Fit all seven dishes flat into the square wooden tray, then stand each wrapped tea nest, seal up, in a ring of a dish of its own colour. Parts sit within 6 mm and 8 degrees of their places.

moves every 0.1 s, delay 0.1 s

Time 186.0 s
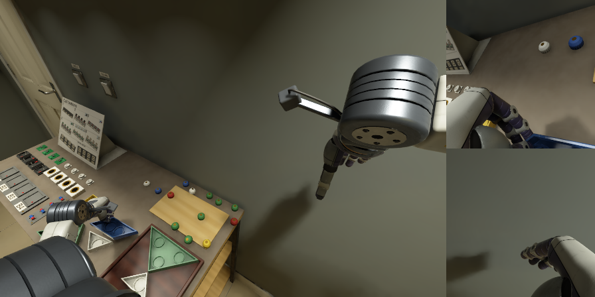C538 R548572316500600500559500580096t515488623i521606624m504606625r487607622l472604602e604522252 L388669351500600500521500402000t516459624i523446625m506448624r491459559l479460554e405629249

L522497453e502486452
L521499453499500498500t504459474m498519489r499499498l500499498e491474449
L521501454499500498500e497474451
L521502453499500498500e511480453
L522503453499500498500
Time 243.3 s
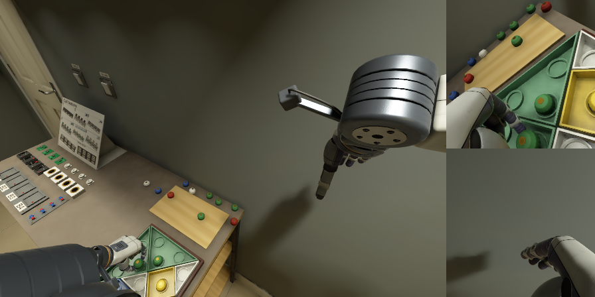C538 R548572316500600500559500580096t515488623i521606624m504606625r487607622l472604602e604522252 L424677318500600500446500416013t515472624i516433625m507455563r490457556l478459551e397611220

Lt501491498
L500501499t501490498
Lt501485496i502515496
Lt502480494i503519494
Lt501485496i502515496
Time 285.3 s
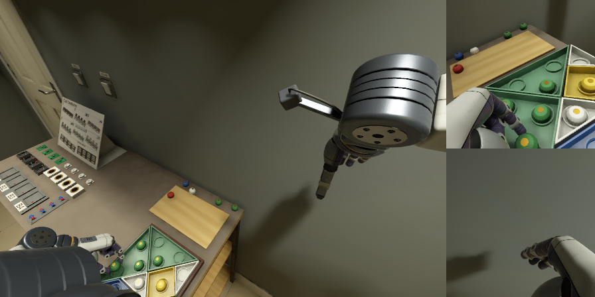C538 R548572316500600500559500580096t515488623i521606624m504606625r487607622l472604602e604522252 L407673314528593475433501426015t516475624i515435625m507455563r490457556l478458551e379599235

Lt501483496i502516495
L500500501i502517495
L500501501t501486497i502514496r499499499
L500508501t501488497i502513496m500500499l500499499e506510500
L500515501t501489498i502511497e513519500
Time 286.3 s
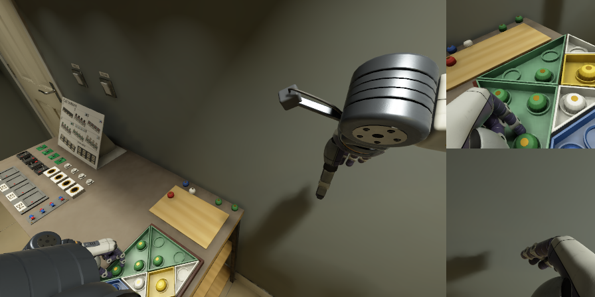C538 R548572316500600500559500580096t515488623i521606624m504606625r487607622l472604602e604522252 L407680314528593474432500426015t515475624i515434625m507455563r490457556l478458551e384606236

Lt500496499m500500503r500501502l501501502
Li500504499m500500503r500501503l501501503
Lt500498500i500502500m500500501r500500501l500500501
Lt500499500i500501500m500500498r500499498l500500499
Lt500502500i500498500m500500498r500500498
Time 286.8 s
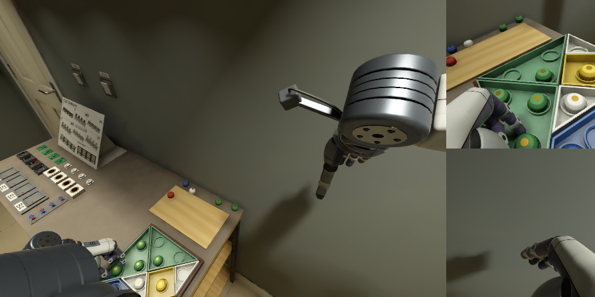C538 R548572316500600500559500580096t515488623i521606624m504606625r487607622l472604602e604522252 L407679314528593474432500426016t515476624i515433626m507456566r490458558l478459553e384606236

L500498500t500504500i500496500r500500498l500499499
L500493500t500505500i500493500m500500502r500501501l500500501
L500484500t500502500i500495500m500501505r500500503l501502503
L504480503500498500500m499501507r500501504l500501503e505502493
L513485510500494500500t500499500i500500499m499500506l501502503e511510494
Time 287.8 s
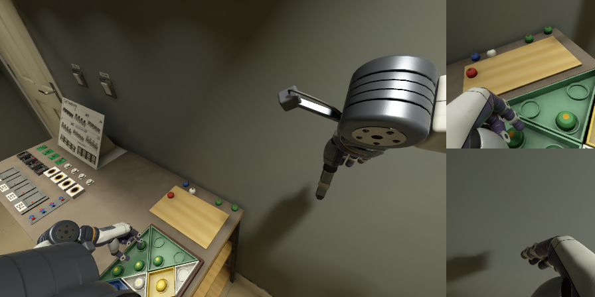C538 R548572316500600500559500580096t515488623i521606624m504606625r487607622l472604602e604522252 L421671327533593482452499412022t515479624i515427625m506457573r490461564l479461558e388610235

L540496534501480500500i500501500r500499501l500500501
L540497533500480500500r500499501
L540498533500480500500r500499501
L540499533500480500500l500500501
L541499534500480500500r500500501
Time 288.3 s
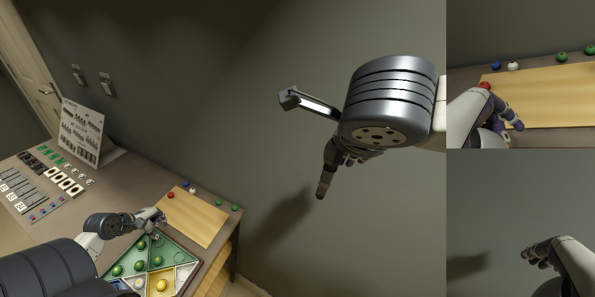C538 R548572316500600500559500580096t515488623i521606624m504606625r487607622l472604602e604522252 L442669344537593494485500401022t515479624i515428625m506457574r490460565l478461559e398623242

L541500534501480500500
L540501533501480500500e552528524
L541502533500480501500e541520529
L541502534500480501500e530513535
L540504534500480500500e527509537
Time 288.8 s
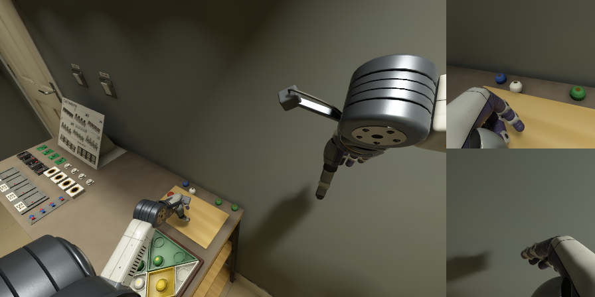C538 R548572316500600500559500580096t515488623i521606624m504606625r487607622l472604602e604522252 L463669361537593507519500402022t515479624i515428625m506457574r490460566l478461560e422638254

L539507533500480500500e526506539
L541509534500480500500e528503542
L541512534500480501500e528499545
L538514531500481501500e527496544
L531514525501484500500e525495535
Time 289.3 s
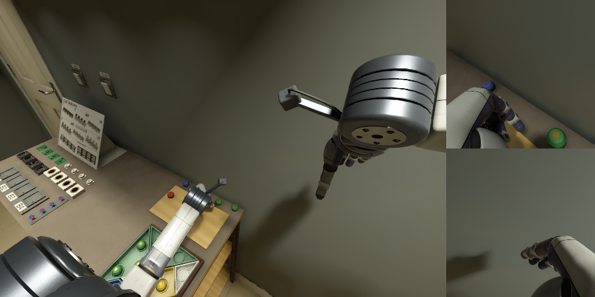C538 R548572316500600500559500580096t515488623i521606624m504606625r487607622l472604602e604522252 L483674378532593519551500414022t515479624i515428625m506457574r490460566l478461560e436640274

L521510517501489500500e518496524
L511505508
hold
hold
hold
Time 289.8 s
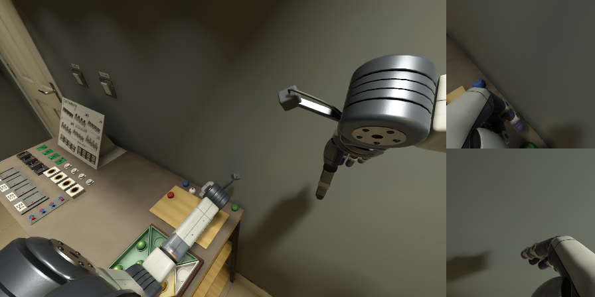C538 R548572316500600500559500580096t515488623i521606624m504606625r487607622l472604602e604522252 L491677385529593524562501421022t515479624i515428625m506457574r490460566l478461560e444638285

hold
hold
L499509499t500502500i500498500
L498517499
L498519499
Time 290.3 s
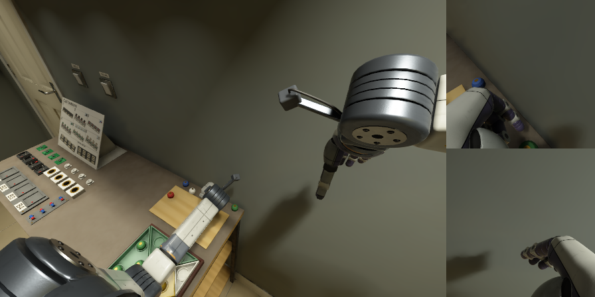C538 R548572316500600500559500580096t515488623i521606624m504606625r487607622l472604602e604522252 L490679384529593523562500421023t515480624i515427625m506457574r490460566l478461560e443638285

L499513500
L500507500
hold
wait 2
L500500500t500494500i500504500
L500501500
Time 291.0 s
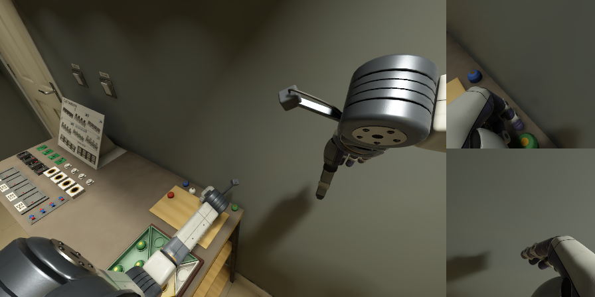C538 R548572316500600500559500580096t515488623i521606624m504606625r487607622l472604602e604522252 L490684384529593523562500421025t515481624i515426625m506457574r490460566l478461560e444639284

L500502500t500494500i500504500
L500502500t500496500i500504500
Li500504500
Lt500499500i500501500
L500497500t502483495i502515496m500500499r500500498l501499498
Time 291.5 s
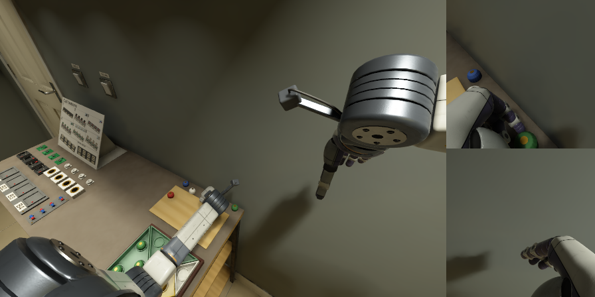C538 R548572316500600500559500580096t515488623i521606624m504606625r487607622l472604602e604522252 L490685384529593523562501421015t515474625i515431625m506457574r490460566l478461560e444639284

L500492500t503468488i504530489m500500497r500500497
L500482500t504464484i505534485r500500497l501499497
L498475499t503469487i506532487m500500497r500500497
L489474491t502471489i505529489m500500497r500500497l500500498
L479479482t502475491i504526491m500500497r500500497l500500498e476501487
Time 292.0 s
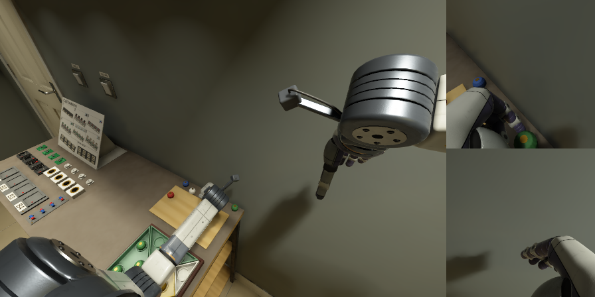C538 R548572316500600500559500580096t515488623i521606624m504606625r487607622l472604602e604522252 L490677384529593524562501421011t515471624i516432625m506457570r490460562l479460557e443639284

L467483472t502479493i503522493m500500497r500500497l500500498
L460485466t502483495i502518495m500500497r500500497l500499498
L456489462499501499500t501486496i500515496m500500497l500499498
L456494462t501488497i501513497m500500497r500499498l500499498e457492461
L456498462t501490497i501511497r500499498l500499498e456488459
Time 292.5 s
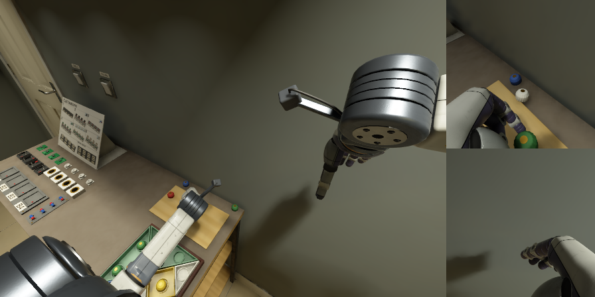C538 R548572316500600500559500580096t515488623i521606624m504606625r487607622l472604602e604522252 L472669368530593523561500421012t515471624i515432625m506456565r490460558l478459553e428639272

L456500463t501490498i502510498m500499498l500499498e458484458
L456502463500501500500t501491498r499499499e461481456
L456503463t501487497i502513497m500499499e464477455
L456506462r500498499e467473454
L457508463e471470455
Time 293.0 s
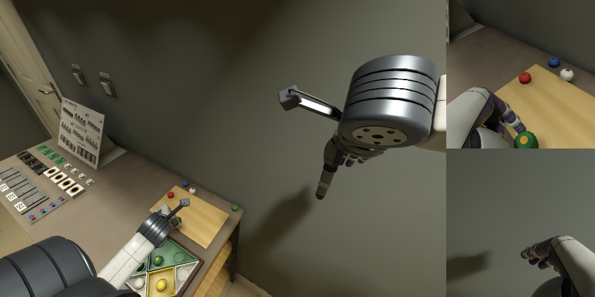C538 R548572316500600500559500580096t515488623i521606624m504606625r487607622l472604602e604522252 L449670350530593523560500420013t515472624i516432625m506455563r490458556l478458551e407630250

L464510469t501488497i501512497e479473463
L472510477
L485506488t501489497i501511497
L494503496t501490497i501510497
Li501510498
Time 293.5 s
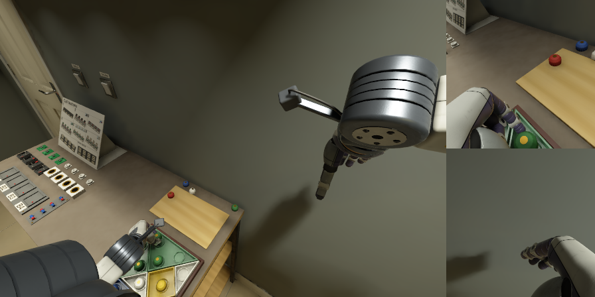C538 R548572316500600500559500580096t515488623i521606624m504606625r487607622l472604602e604522252 L435674338530593523560500420014t515472624i515432625m506455563r490457556l478458551e397619234

Lt501488497i501511497
Lt502483496i503516496
L501505499t502481494i503519494
L501513499
L501517499t501483495i502517495
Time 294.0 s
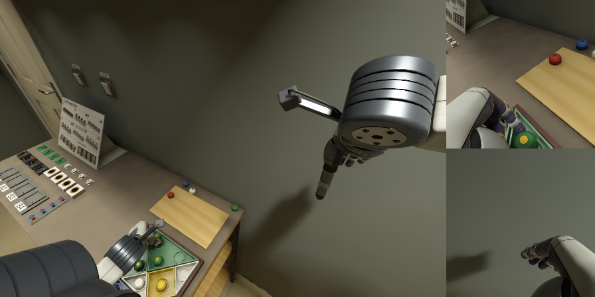C538 R548572316500600500559500580096t515488623i521606624m504606625r487607622l472604602e604522252 L435675338530593522560500420013t515471624i515432625m506455563r490457556l478458551e397619233

L500514500t501484496i503516496
L500509501t501485496i503515496
L500504500t501486496
Lt501487497i501514497
Li501513497
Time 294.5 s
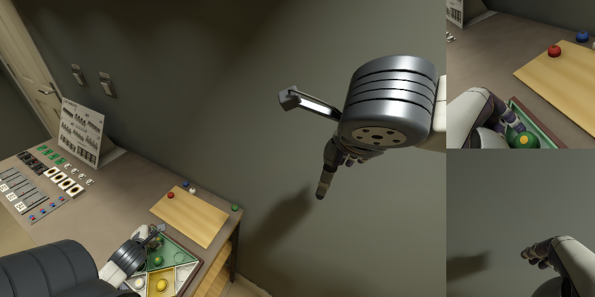C538 R548572316500600500559500580096t515488623i521606624m504606625r487607622l472604602e604522252 L435680338530593522560500420013t515472624i516432625m506455563r490457556l478458551e400621233

Lt501488497
Lt501491498i502509498
Lt500497499i500503499
L500501500t500501500i500499500
L500499500t500503500i500497500
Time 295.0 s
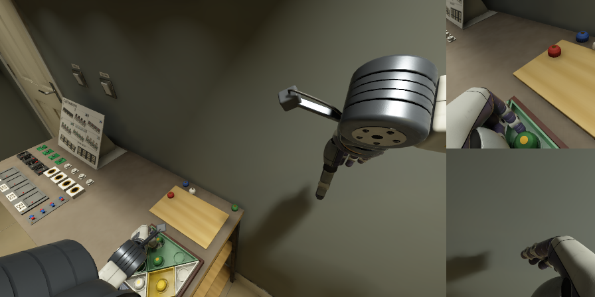C538 R548572316500600500559500580096t515488623i521606624m504606625r487607622l472604602e604522252 L435680338530593522560500420015t515473624i515431625m506455563r490457556l478458551e400621233

L500495500t500505500i500495500
L500487500
L502480501t500504500i500499500m500501504r500501502l500501501e491495504
L512481507t500502500m500501506r500502506l501502505
L524486514m500500506r500501505l500501504
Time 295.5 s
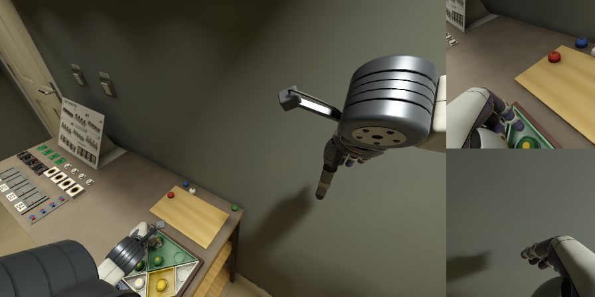C538 R548572316500600500559500580096t515488623i521606624m504606625r487607622l472604602e604522252 L436674338530593523560500420022t515478624i515427625m506456565r490458557l478459551e398620233

L537490521m500500506r500501503l501502504
L546490525m500500505r500500502l501502503
L551492527m500500502l501501503e534529539
L552495527m500500502r500500502e537526540
L551497527r500500502e540523539
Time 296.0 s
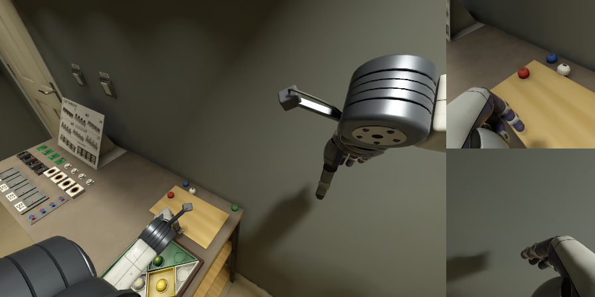C538 R548572316500600500559500580096t515488623i521606624m504606625r487607622l472604602e604522252 L456670349530593523561500420022t515479624i515427625m506456572r490459563l479462558e409631246

L551499527l500500501e543520537
L551500527r500500502l500500501e544516536
L551501527500499501500e542511537
L551502527r500501501e533504542
L551505527r500501501e530500543
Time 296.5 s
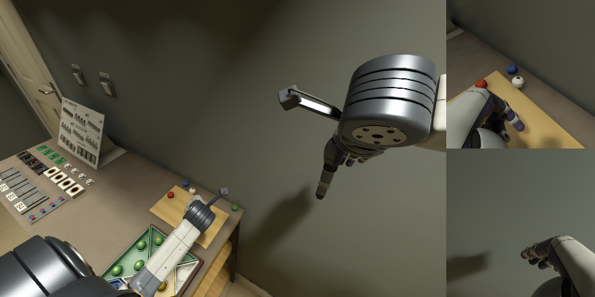C538 R548572316500600500559500580096t515488623i521606624m504606625r487607622l472604602e604522252 L482669362529593523561500421022t515479624i515427625m506456574r490459565l479461559e430640265

L549510527e528497543
L548515526e531495538
L541517522e524493535
L532516516e519493526
L517510510e510496514
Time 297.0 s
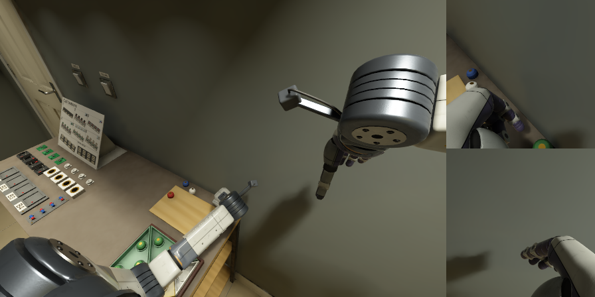C538 R548572316500600500559500580096t515488623i521606624m504606625r487607622l472604602e604522252 L506676375529593523561500421022t515479624i515427625m506456574r491460566l479461559e445638286

Le505498504
hold
hold
hold
L499509500500499499500t500502500i500498500
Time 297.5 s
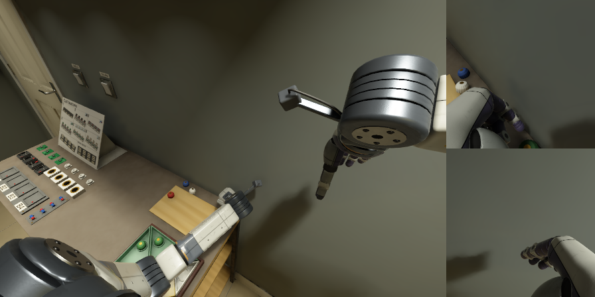C538 R548572316500600500559500580096t515488623i521606624m504606625r487607622l472604602e604522252 L509678376529593523561500421022t515479624i515427625m506456574r491460566l479461559e448637289

L498517499
L498519499
L499513500501500500500
hold
L500502499
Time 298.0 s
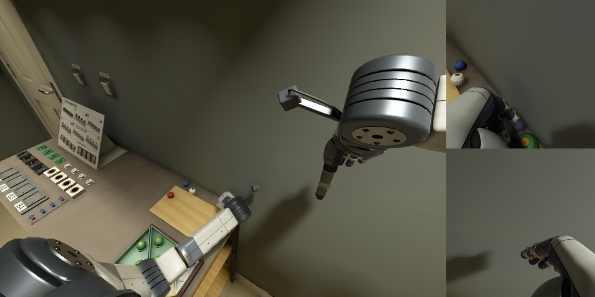C538 R548572316500600500559500580096t515488623i521606624m504606625r487607622l472604602e604522252 L508684376530593524562500421025t514481624i515425625m506456574r491460566l479461559e448638288

hold
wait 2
L500501500t501494500i500505500
hold
L500502500t500494500i500505500
Lt500499500i500502500
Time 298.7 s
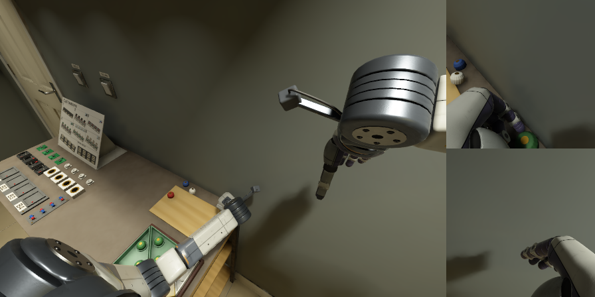C538 R548572316500600500559500580096t515488623i521606624m504606625r487607622l472604602e604522252 L508684376530593524562500421018t515476624i515430626m506456574r491460566l479461559e448638288

L500502500t500488497i501512497m500500499r500500499l500499499
Lt503473490i504527490m500500497r500500497l500499498
L500497500t505461483i507538482l501500497
L500491500t504464484i506536483m500500497r500500497l501500497
L500482500t504465485i506535484m500500497r500500497
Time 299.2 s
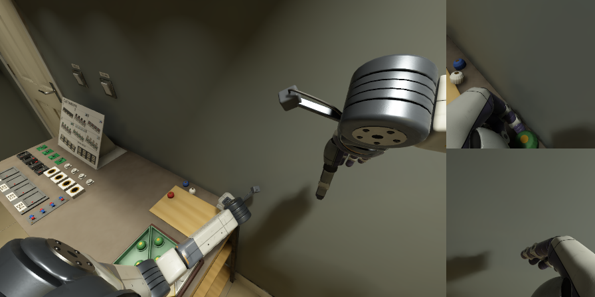C538 R548572316500600500559500580096t515488623i521606624m504606625r487607622l472604602e604522252 L508684376530593524562500421012t515471624i515433625m507456571r491460563l479461557e448638288

L499475499t503469487i505531487m500500497l500500498e496499504
L492475492500497500500t502476491i504524491m500500497r499500497l500500498e492501498
L483479483500494500500t501485495i501517495m500500497l500500498e488503489
L474484472500490500500t502493499i498508498m500500497r500499497l500499498e485506478
L468485466500488500500m500500497r500499497l500499498e483506473
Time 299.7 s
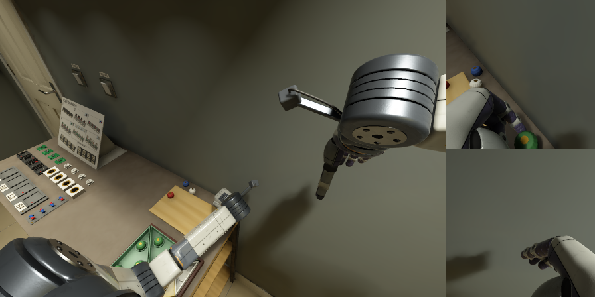C538 R548572316500600500559500580096t515488623i521606624m504606625r487607622l472604602e604522252 L503673371528593525566500425013t514472624i515433625m507456566r490460559l479460553e445638286

L465489462499487500500t502491498i501509498m500500497l500499498e482506469
L465493463500486500500t501490497m500499498r500499498e482504468
L465498463500486500500t501489497i502510498l500499499e483502467
L465500463500486501500t501485496i502515496r500498500e483501466
L465501462499486501500t502479493i504521493r499498500e484499465
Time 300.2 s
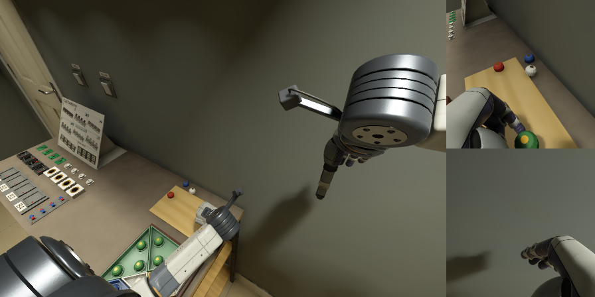C538 R548572316500600500559500580096t515488623i521606624m504606625r487607622l472604602e604522252 L486669354522592531582500442014t515473624i515433625m507455563r490459556l478459551e436641271

L466501462499487500500t502478493i504522493e484498464
L465502463500487500500e483496463
L465504464500486500500t502477493i502523492e484494463
L466507463500486500500t502476492e485491463
L467509464500487501500t502477493e485490464
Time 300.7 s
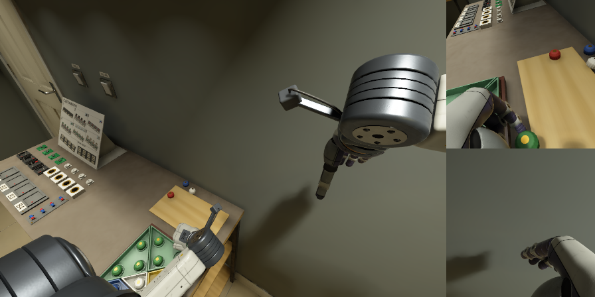C538 R548572316500600500559500580096t515488623i521606624m504606625r487607622l472604602e604522252 L468670335515592535593500463013t515472624i515433625m507455563r490457556l478458551e427639253

L471510469500489501500t502482495i503518495e487490469
L478508478500491500500t501487497i502512497r500500499
L487506488t500494499i501506499
Lt500495499i501505499m500500501r500500501l500500501
L500501499499500501500t501496499i501504499m500500502l501500502
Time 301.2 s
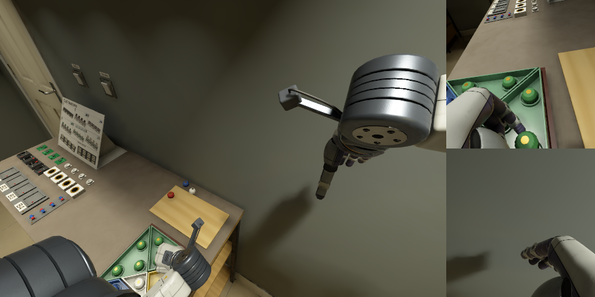C538 R548572316500600500559500580096t515488623i521606624m504606625r487607622l472604602e604522252 L456674324509592537597500477014t515473624i515433625m507455563r490457556l478458551e421635239

L501500500m500501503r500501503l501501503
Lt500495499m500501503
Lt500492498i501507498
L500504500t500490498i501510498m500499499r500500499l500500499e496499503
L500512500t501489498m500499498r500499498l500499498e490498509
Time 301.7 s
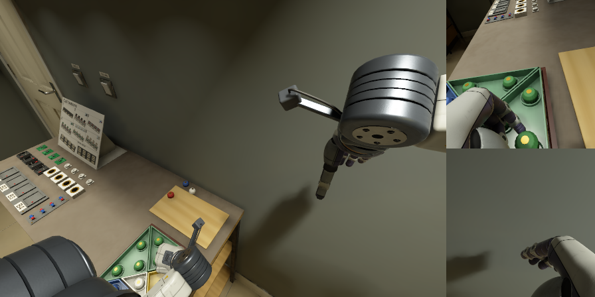C538 R548572316500600500559500580096t515488623i521606624m504606625r487607622l472604602e604522252 L456674323508593536597500477014t515473624i515433625m507456566r490458559l479459553e421635239

L500516500t501488497i501512497m500499498e488498510
L500514500t501489497i502511497m500500498r500499498e493499506
L500509500500500499500t501491498i502509498
Lt500492498i501508498m500500499
Lt500493498
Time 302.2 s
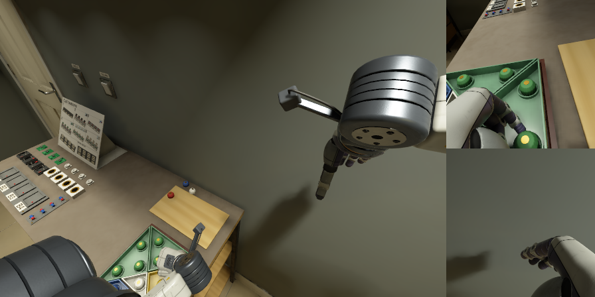C538 R548572316500600500559500580096t515488623i521606624m504606625r487607622l472604602e604522252 L456680323509593537597500477014t515473624i516433625m507455563r490457556l478458551e418634242

Li500507498
hold
Lt501494499i501506499
L500501500t500498500i500502500
Lt500501500i500499500
L500499500t500503500i500497500
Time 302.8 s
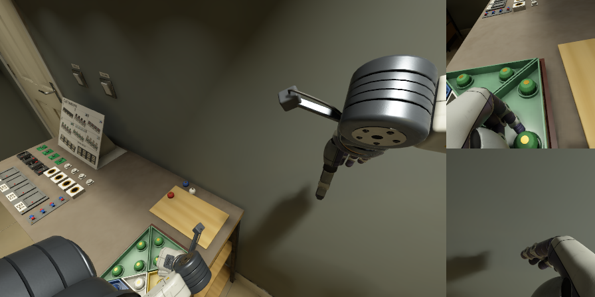C538 R548572316500600500559500580096t515488623i521606624m504606625r487607622l472604602e604522252 L456680323509593537597500477015t515474624i515432625m507455563r490457556l478458551e418634242

L500496500t500503500i500496500
L500487500
L499480502500501500500t500502500m500501505r500502504l500501503
L496480513498505501500t500502500m500500506r500501504
L491484528496511502500m500500506r500503504l501503504e484499526
